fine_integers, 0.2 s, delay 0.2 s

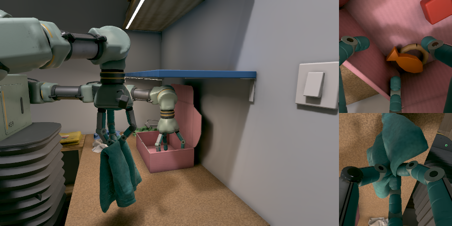R 449 -297 216, 0 0 -100, -96 26 0, 3, tips 0 -12 145, 8 4 143, -7 4 143. L 663 4 67, 5 0 -100, -8 100 0, 80, tips 0 48 147, 42 -24 146, -42 -24 147. Base. Camera 463 -840 385, 23 96 -17, 97 -23 1
44876,-29669,21628,19061,-24963,-64,294,0,-1191,14469,751,387,14315,-718,363,14312,66313,447,6672,-1240,30929,-8,8017,0,4804,14667,4167,-2406,14637,-4178,-2384,14705,0,0,0

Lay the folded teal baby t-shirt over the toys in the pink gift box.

44883,-29705,21626,19056,-24964,-60,1077,0,720,13303,-1444,-815,12630,1435,-829,12630,66383,-620,6715,-1222,30916,14,8065,0,4766,14679,4200,-2403,14639,-4086,-2492,14606,-5,2,3
